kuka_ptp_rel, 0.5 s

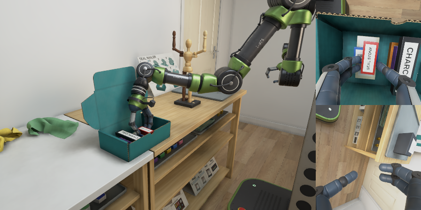R joints 79 -14 133 -2 -113 -100, 213 -467 99, 59 14 -79, 73 32 60, 42, tips 0 -30 129, 12 29 131, -12 29 130. L joints 35 26 76 -34 -83 -132, 490 600 48, -16 -3 -99, 3 100 -4, 34, tips 0 26 146, 12 -25 146, -12 -25 147. Torso joints 638. Base. Camera -63 1217 436, 57 -75 -32, -80 -60 -1

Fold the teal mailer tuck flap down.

R: GRIP(41.5)
L: PTP_REL {A1 0.70, A2 0.21, A3 3.78, A4 1.83, A5 -2.73, A6 -2.21}
L: GRIP(40.5)
